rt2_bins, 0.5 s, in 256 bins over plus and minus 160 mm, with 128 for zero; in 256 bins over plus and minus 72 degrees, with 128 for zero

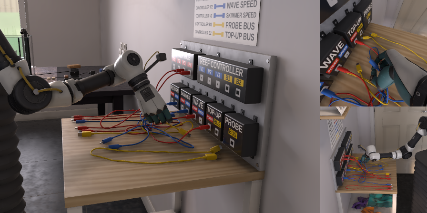R 478 -477 55, 54 -4 -84, -43 -87 -24, 0, tips 17 41 106, 21 50 107, 7 45 62, -10 43 55, -22 42 51. Base. Camera -252 -1156 373, 69 68 -26, 70 -71 1

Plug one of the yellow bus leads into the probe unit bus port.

0 96 165 125 117 133 148 255 128 132 125 129 124 125 128 128 128 128 128 128 128 128 128 128 128 128
